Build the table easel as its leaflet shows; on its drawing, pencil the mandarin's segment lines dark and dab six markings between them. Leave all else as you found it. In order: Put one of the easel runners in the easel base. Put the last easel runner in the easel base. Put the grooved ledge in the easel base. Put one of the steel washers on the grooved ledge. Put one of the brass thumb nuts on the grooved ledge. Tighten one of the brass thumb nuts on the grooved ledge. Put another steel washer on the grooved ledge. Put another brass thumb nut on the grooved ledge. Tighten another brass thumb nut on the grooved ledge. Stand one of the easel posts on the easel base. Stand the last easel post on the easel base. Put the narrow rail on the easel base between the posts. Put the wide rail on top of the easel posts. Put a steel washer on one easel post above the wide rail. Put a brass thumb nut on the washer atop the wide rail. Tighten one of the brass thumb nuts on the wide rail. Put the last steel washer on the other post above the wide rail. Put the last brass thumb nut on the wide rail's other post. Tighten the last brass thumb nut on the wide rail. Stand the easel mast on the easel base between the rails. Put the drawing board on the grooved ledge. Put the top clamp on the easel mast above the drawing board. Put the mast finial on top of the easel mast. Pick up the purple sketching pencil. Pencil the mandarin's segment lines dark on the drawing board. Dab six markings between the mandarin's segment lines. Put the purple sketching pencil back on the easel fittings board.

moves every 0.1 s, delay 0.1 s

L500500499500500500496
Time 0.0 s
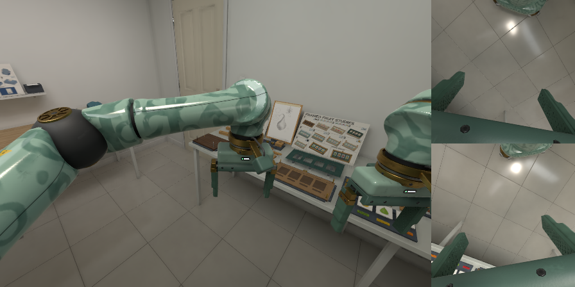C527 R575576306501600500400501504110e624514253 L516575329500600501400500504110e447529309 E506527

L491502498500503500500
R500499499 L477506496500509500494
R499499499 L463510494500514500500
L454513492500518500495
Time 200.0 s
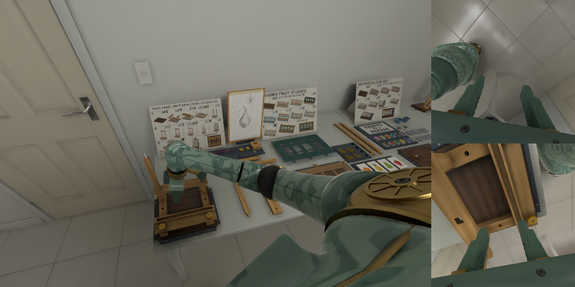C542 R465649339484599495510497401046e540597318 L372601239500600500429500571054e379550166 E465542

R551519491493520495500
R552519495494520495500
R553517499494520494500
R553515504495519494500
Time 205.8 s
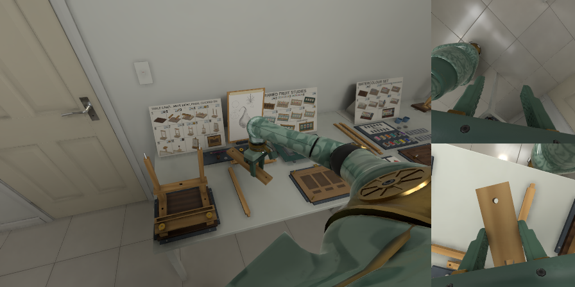C542 R543646368512598485428499431043e586581322 L372601239500600500429500571054e378550166 E465542

R471457512501483500500
R471457513501483500500
R471458513501483500500
R471458512501483500500
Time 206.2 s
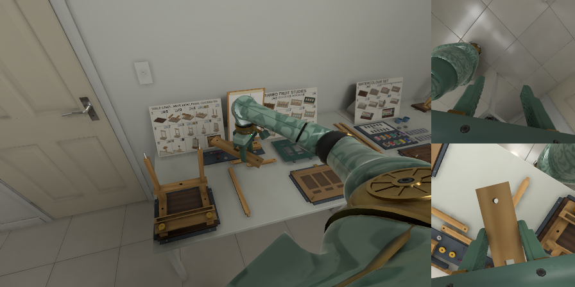C542 R530627373516598491447500415043e578576329 L372601239500600500429500571054e378550166 E465542

R471458512500483499500
R470458512500483499500
R468460510500483499500e473470517
R465463508500483499500e472465516
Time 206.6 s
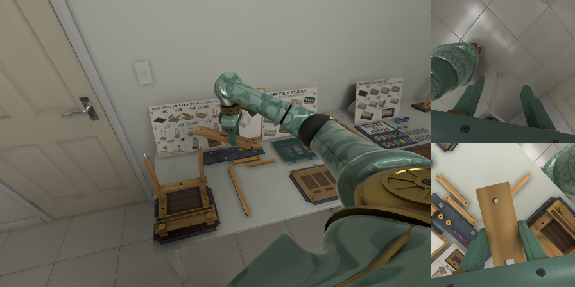C542 R518610378519598495471501404043e567568336 L372601239500600500429500571054e378550166 E465542

R460470503500483499500e468470512
R454479497500483499500e463481507
R451489492500483499500e460487504
R450497488500483499500e458493501
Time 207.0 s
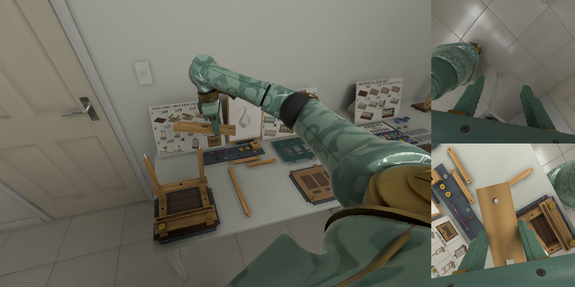C542 R500599379522598500496501400043e552556341 L372601239500600500429500571054e378550166 E465542

R450501487500483498500e457498496
R452503487500484498500
R464506490500488499500
R479508493500493500500
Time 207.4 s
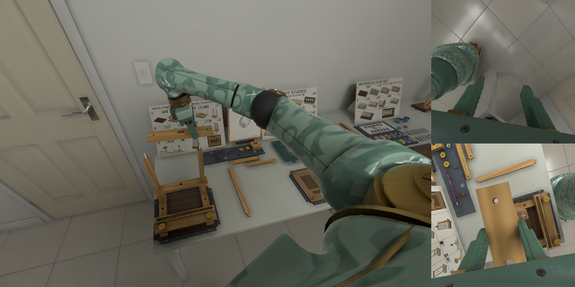C542 R480599373525597505519500402043e534554340 L372601239500600500429500571054e379550166 E465542

R492506497500497500500
R498503499
hold
R500500499500499500500
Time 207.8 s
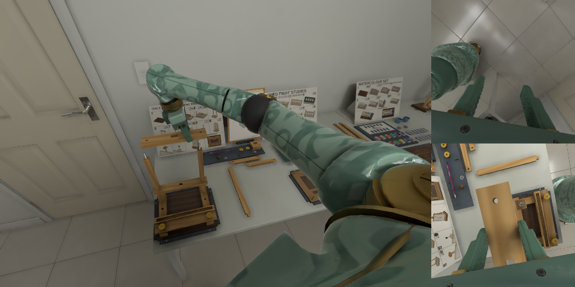C542 R476602372525597506524500403043e528556338 L372601239500600500429500571054e378550166 E465542

hold
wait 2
R500499500
R499499491500501501500
R497500475501501502500
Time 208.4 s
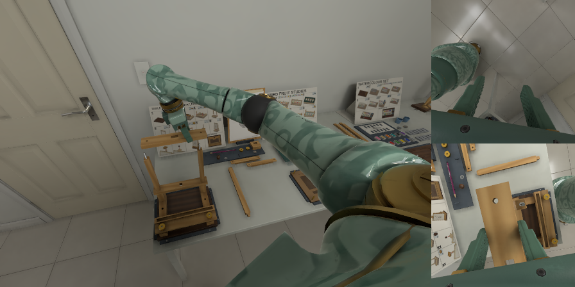C542 R476602372525597506524500403043e528556338 L372601239500600500429500571054e378550166 E465542

R498501471
R500501480
R500500492
hold
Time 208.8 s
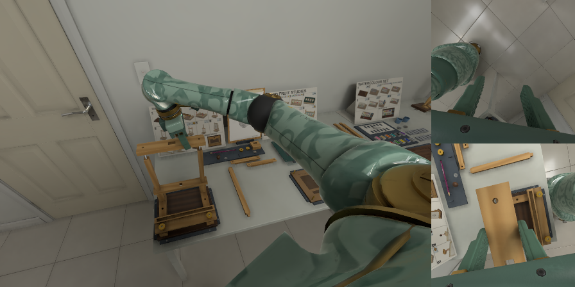C542 R475602363524597508524502403043e532556340 L372601239500600500429500571054e378550166 E465542

hold
hold
hold
hold
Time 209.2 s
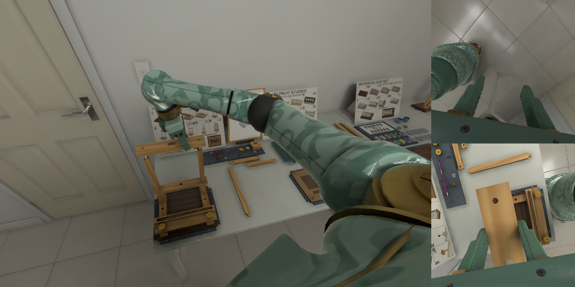C542 R475602363524597507524501403043e532556339 L372601239500600500429500571054e379550166 E465542

hold
hold
R501501499
R501503499
R500504500
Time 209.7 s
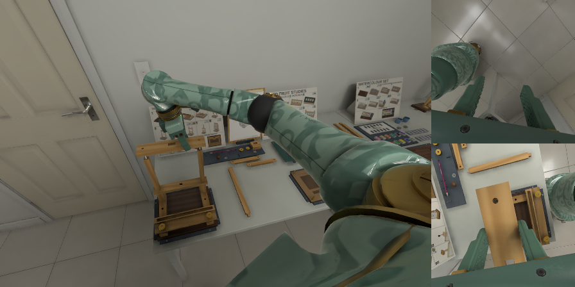C542 R475603363524597507524501403043e532556339 L372601239500600500429500571054e379550166 E465542

R500504500
R500505499
R500505499
R500505500
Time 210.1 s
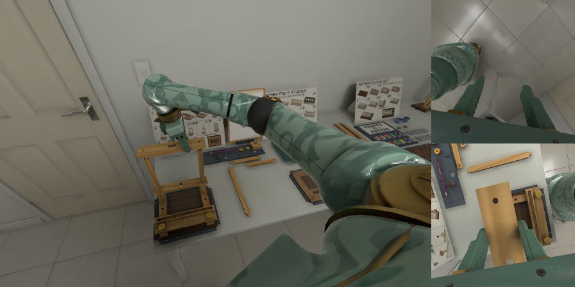C542 R475605363524597507524501403043e532558339 L372601239500600500429500571054e379550166 E465542

R501505500
R501505499
R500505499
R500505500
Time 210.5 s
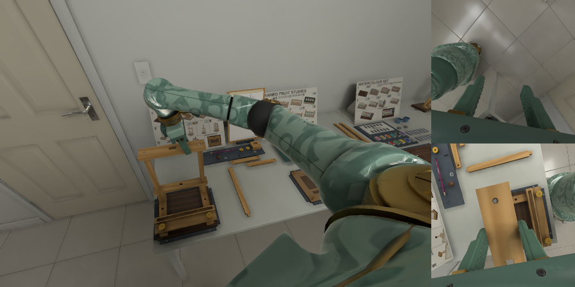C542 R475608363524597507524501403043e532560339 L372601239500600500429500571054e379550166 E465542

R500505500
R500505500
R500505500
R501504499
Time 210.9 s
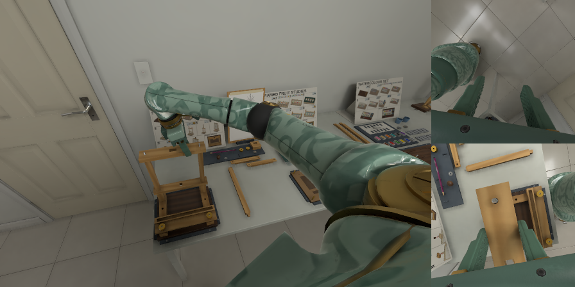C542 R475610363524597507524501403043e532561338 L372601239500600500429500571054e379550166 E465542

R501499499
hold
R500499501
hold
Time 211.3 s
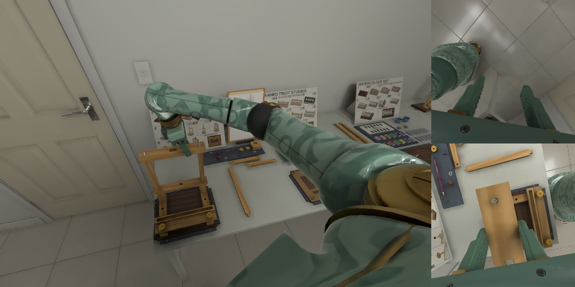C542 R475610363524597507524501403043e532561338 L372601238500600500429500571054e379550166 E465542

hold
R500500499500500500513
hold
hold
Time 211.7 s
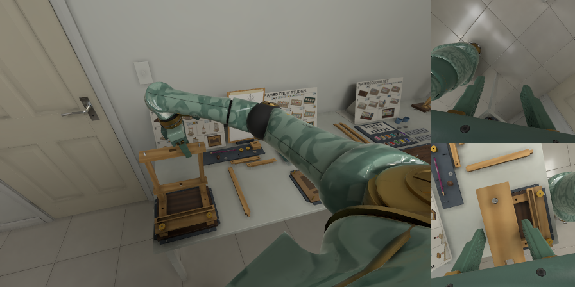C542 R475610363524597507524501403056e532561338 L372601239500600500429500571054e378550166 E465542

hold
R501494500
R504481501501502500500
R513472502502506501500
R530476505503513503497
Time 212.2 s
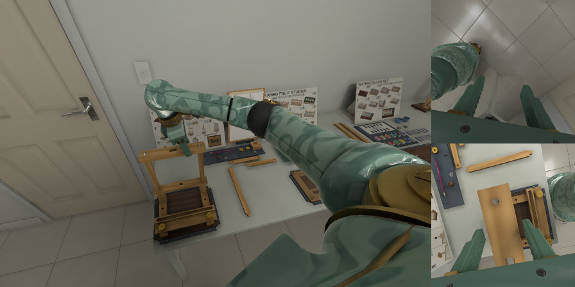C542 R476607363524597507523502403056e533559339 L372601239500600500429500571054e379550166 E465542

R544488505503519504500
R550503502503522503500
R549515496503522503496
R545524491503522503500e550513493
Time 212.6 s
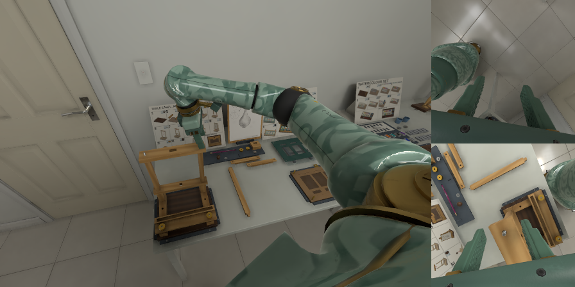C542 R491601365521598507498507400053e550554342 L372601239500600500429500571054e378550166 E465542

R543529488503522503500
R542531487503522503500
R541532487503522504496
R540532486503522504500
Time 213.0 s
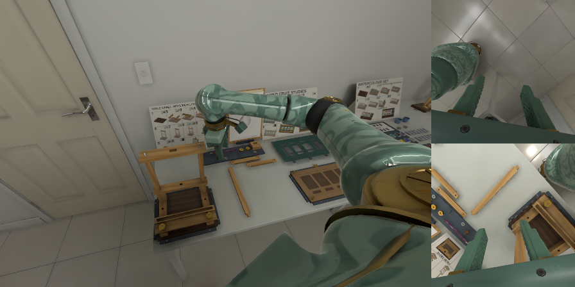C542 R509613360518598506467511406049e570559338 L372602239500600500429500571054e379550166 E465542

R540531486502522503500
R539530486502522503500
R539531487502522503496
R540531487502522503500
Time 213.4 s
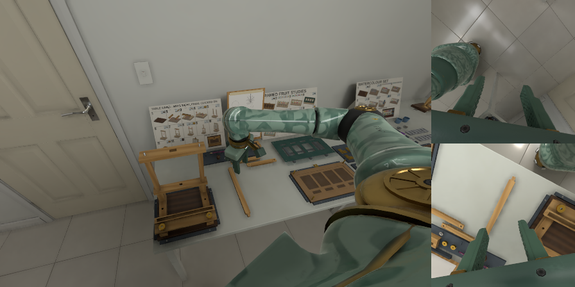C542 R526627355514599504438512423045e587561331 L372602239500600500429500571054e378550166 E465542

R540531487502522503500
R540531486502522503500
R539531486502522503495
R539531486502522503500
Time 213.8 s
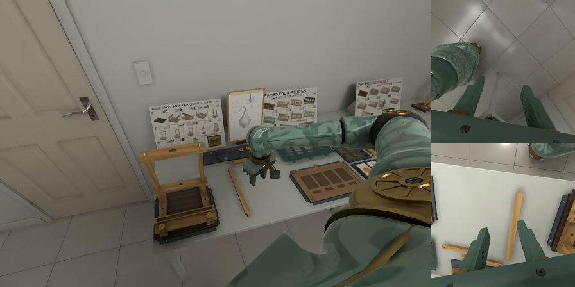C542 R543641349511599503416511448041e599558323 L372602239500600500429500571054e378550166 E465542

R539531487501522503500
R540531487501522503500
R540530487501522504496
R540530486501522503500
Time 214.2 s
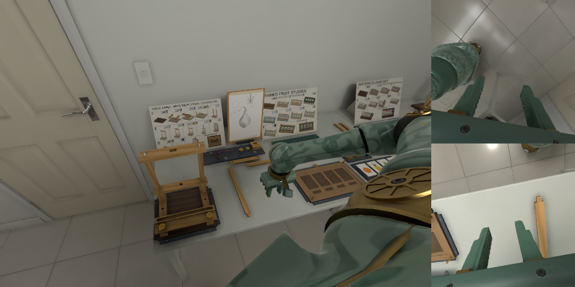C542 R560654344508600502403508478036e606554317 L372602239500600500429500571054e378550166 E465542

R539531486501522503500
R539531486501522503500
R540531487500522503496
R539531487500522503500
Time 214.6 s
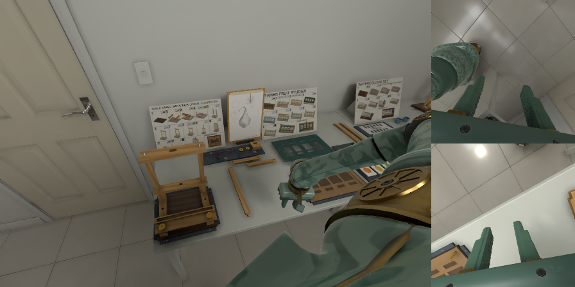C542 R577668338504600501401503510032e609553314 L372602239500600500429500571054e378550166 E465542

R536528488500520502500
R528521490500516502500
R518513494500510501500
R508506497500505500500
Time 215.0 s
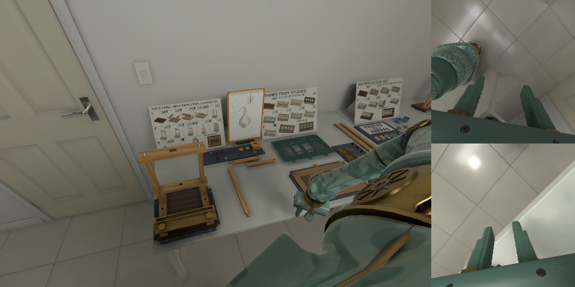C542 R591680333500600500408500538028e609557313 L372601239500600500429500571054e378550166 E465542

hold
hold
hold
B500498502
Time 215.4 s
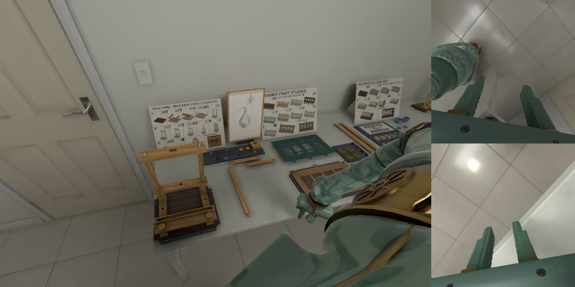C542 R593681332500600500409500542028e609558313 L372602239500600500429500571054e378550166 E465542

B500493507
B500487513
R501501501 B499481519
B499476525
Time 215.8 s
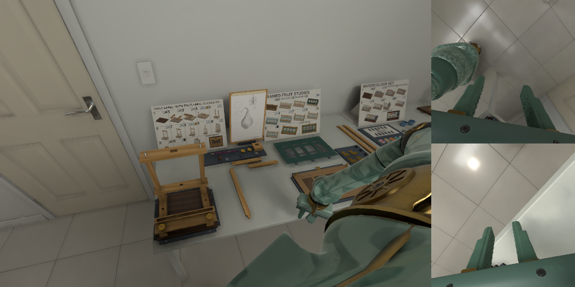C542 R594681333500600500409500542028e609558312 L372602239500600500429500571054e378550167 E465542

B500471531
B500466536
B500461540
B500457543
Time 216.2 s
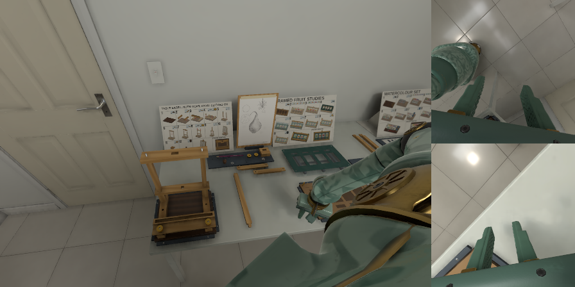C542 R594681333500600500409500542028e609558310 L372602239500600500429500571054e376550167 E465542

B500454547
B500451550
B500449552
B500448553
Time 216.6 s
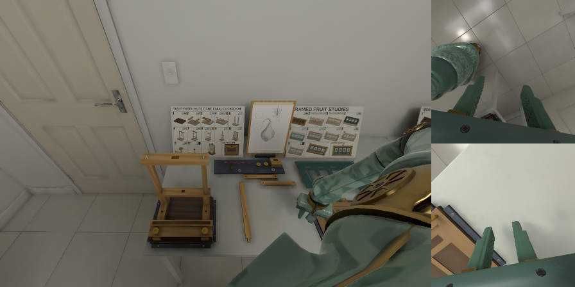C542 R593681333500600500409500542028e609558310 L372602239500600500429500571054e375550168 E465542

B501447554
B501447554
B500448553
B500450551
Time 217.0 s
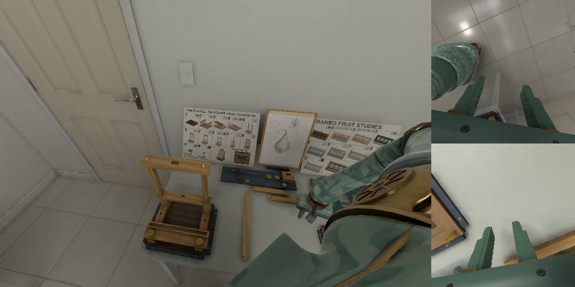C542 R593681333500600500409500542028e608558309 L372601239500600500429500571054e375550167 E465542

B501452549
B500455547
B500458543
B500462539
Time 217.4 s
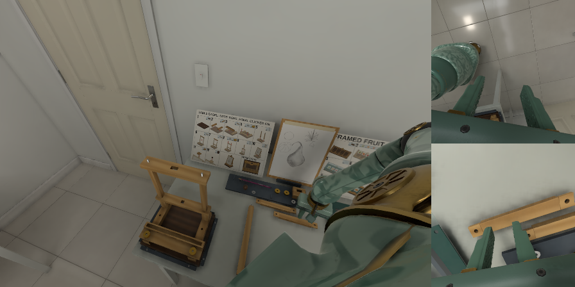C542 R593681332500600500409500542028e609558310 L372601238500600500429500571054e375550167 E465542

B500467534
B499472529
B499477523
B500482517
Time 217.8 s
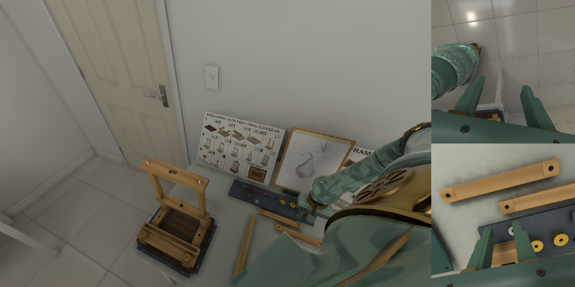C542 R593681332500600500409500542028e609558311 L372601238500600500429500571054e377550167 E465542

B500488511
B500495506
hold
hold
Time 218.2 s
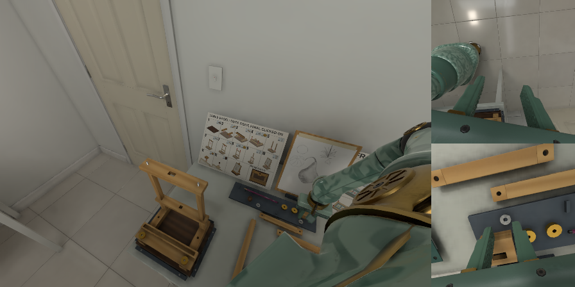C542 R593681332500600500409500542028e609558312 L372601238500600500429500571054e378550166 E465542

hold
hold
hold
hold
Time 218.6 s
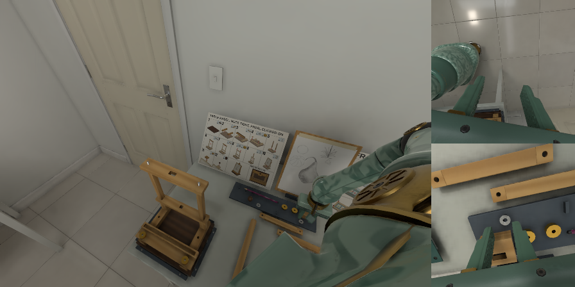C542 R593681332500600500409500542028e609558313 L372601239500600500429500571054e378550166 E465542

hold
R497504499
R495508498
R496506499
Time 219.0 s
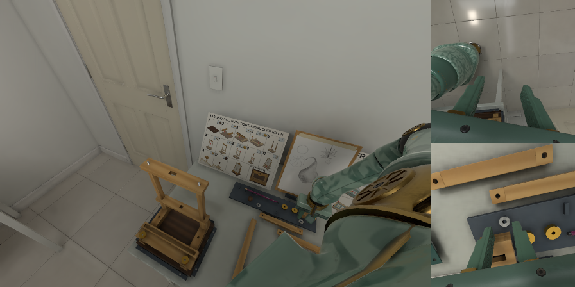C542 R593682332500600500409500542028e609558313 L372602239500600500429500571054e378550166 E465542

hold
hold
hold
R500501500
R500503500
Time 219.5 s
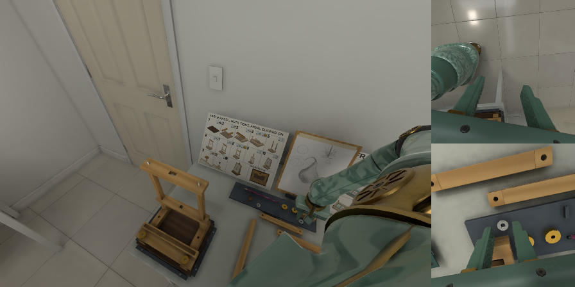C542 R592683332500600500409500542028e608560313 L372602239500600500429500571054e378550166 E465542

R500505499
R501505499
R501504500
R500504500
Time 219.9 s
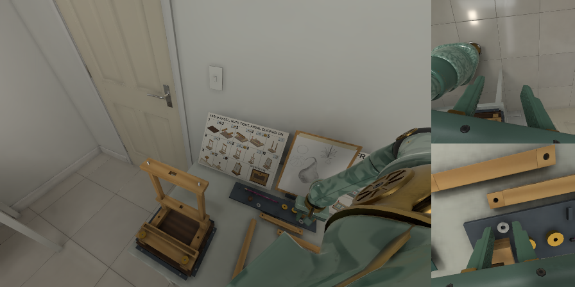C542 R592685332500600500409500542028e608562313 L372602239500600500429500571054e378550166 E465542

R500505500
R500505500
R500504500
hold
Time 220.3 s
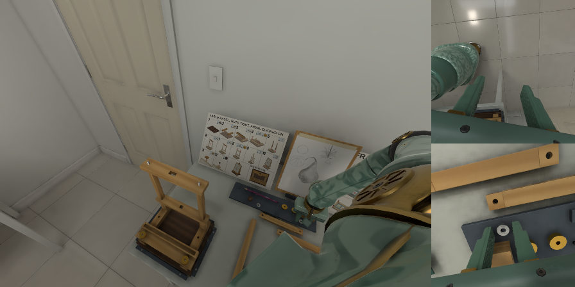C542 R592687332500600500409500542028e607564313 L372602239500600500429500571054e378550166 E465542

hold
R500499500500500500497
hold
R500500500500500500497
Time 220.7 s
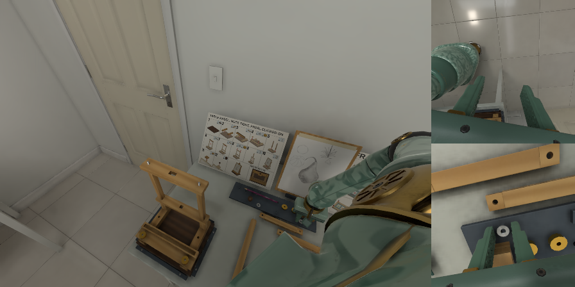C542 R592688332500600500409500542025e607564313 L372602239500600500429500571054e378550166 E465542

hold
R500500500500500500497
hold
R500499500500500500497
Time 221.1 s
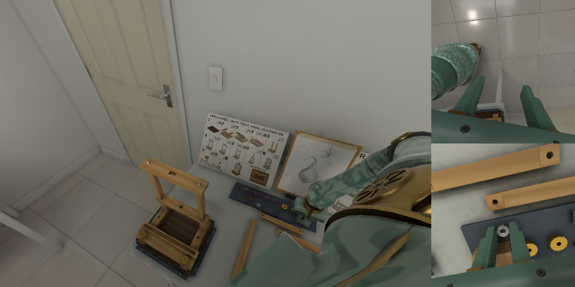C542 R592688332500600500409500542019e607564313 L372602239500600500429500571054e378550166 E465542

hold
R500500500500500500497
hold
R500500500500500500497
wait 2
R499484500
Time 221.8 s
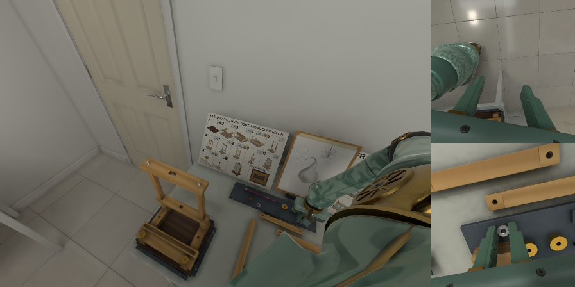C542 R592688332500600500409500542017e607564313 L372602239500600500429500571054e378550166 E465542

R495469500500499500497
R483461501500497500500
R470461502500494500500
R462462504500493500500
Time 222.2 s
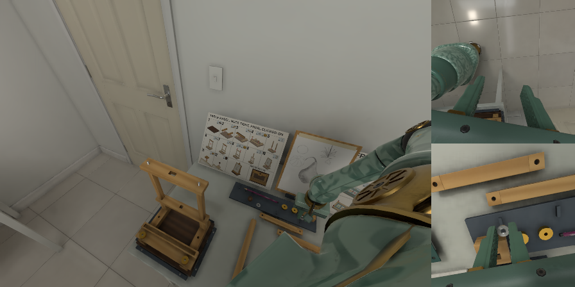C542 R589678332500600500409500541017e610555313 L372602239500600500429500571054e378550166 E465542

R459465504500493500500
R457466503500493500500
R456467503499493500500
R456467504499493500500
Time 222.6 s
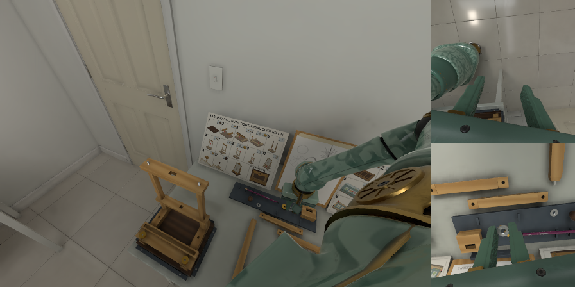C542 R572662334500600501405500531017e611549313 L372602239500600500429500571054e378550166 E465542

R457467504500493500500
R457467503500493501500
R456467503499493501500
R456467504499493500500
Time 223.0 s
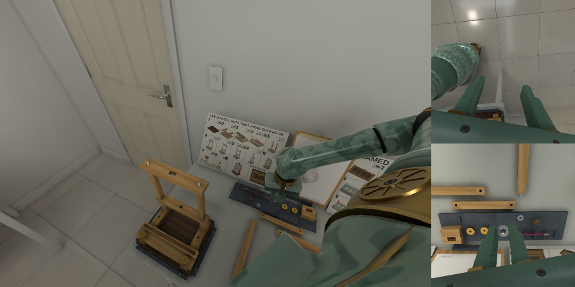C542 R554648336500600501402500522017e609550315 L372602239500600500429500571054e378550166 E465542

R456467504500493500500
R456467504500493500500
R457467503500493500500
R457467503500493500500
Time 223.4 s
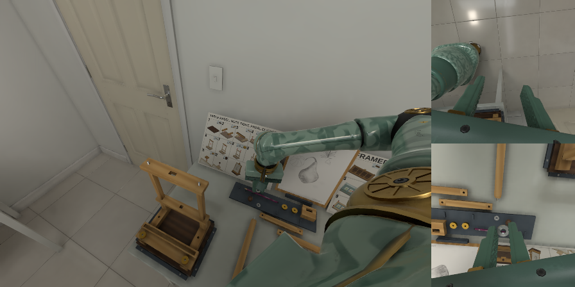C542 R536634337500600500401500512017e603556320 L372602239500600500429500571054e378550166 E465542

R457467504500493500500e468510522
R457468504499493500500
R457468504499493500500
R457467504500493500500
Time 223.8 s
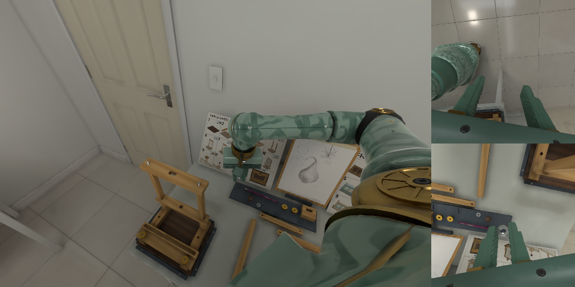C542 R518620339500600500400500501017e590560329 L372601239500600500429500571054e378550166 E465542

R457467504500493500500
R457468504500493500500
R456470504500493501500
R454474504500493501500
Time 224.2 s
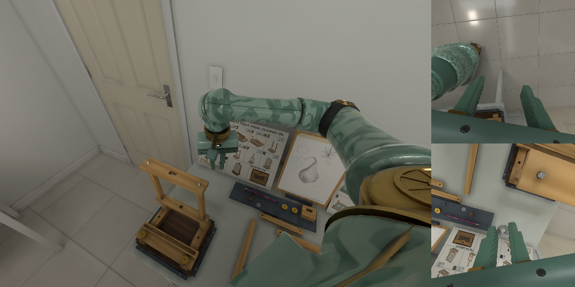C542 R499606341501600500400501491017e572559338 L372601239500600500429500571054e378550166 E465542

R451480505500493500500
R449487506500493500500
R447494506500493501500e447502499
R447500507500494501500e447507494
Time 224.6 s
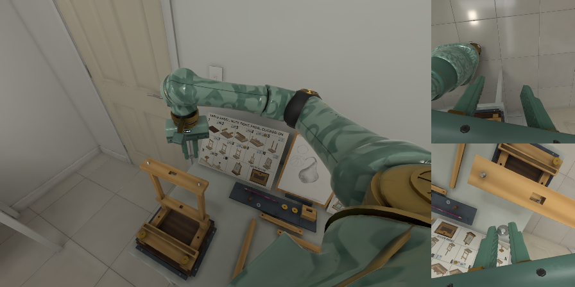C542 R479597343501600500402501481017e550555342 L372601239500600500429500571054e378550166 E465542

R447504507501494501500
R448506507501493501500
R450506507501493501500
R463508505501495501500
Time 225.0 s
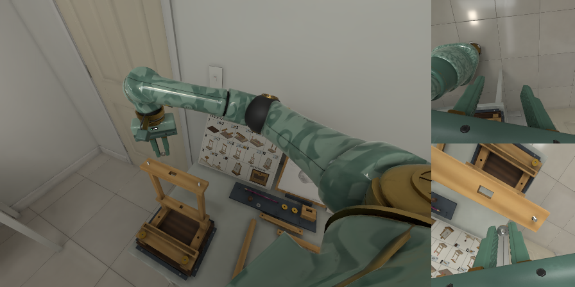C542 R456598346501600499404501471017e527557338 L372602239500600500429500571054e378550166 E465542

R478509503501497501500
R490507502
R497504502
hold
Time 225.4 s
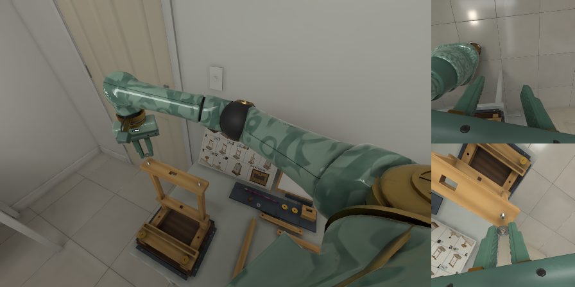C542 R445601347501600500406501466017e515558333 L372602239500600500429500571054e379550166 E465542

hold
hold
R502504493
R503508488
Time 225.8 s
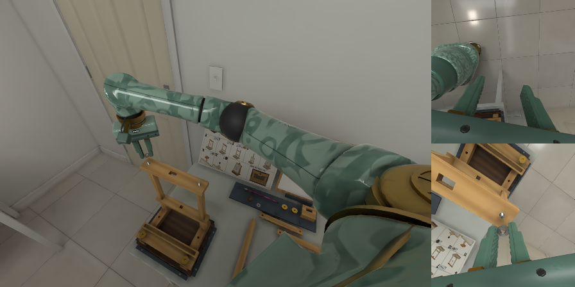C542 R445601347500600500406500466017e515558333 L372602239500600500429500571054e379550166 E465542

R503507490
hold
R501500499
R500500499
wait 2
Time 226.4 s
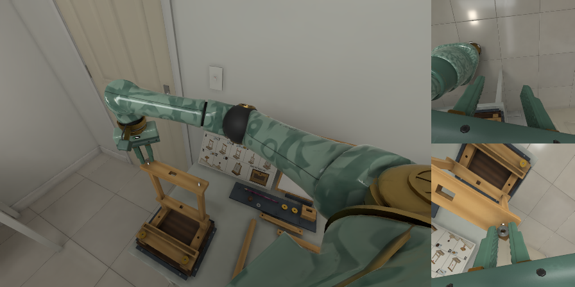C542 R445604344500600500406500466017e517560333 L372602239500600500429500571054e379550166 E465542

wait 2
R501500500
R501502500
R501504500
R501505500
R500505500
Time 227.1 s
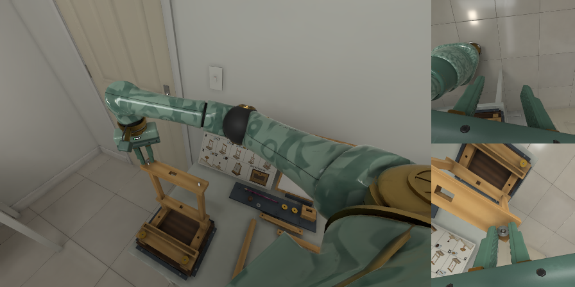C542 R446605344500600500406500466017e517561333 L372602239500600500429500571054e378550166 E465542

R500505500
R500505499
R501505499
R501506500
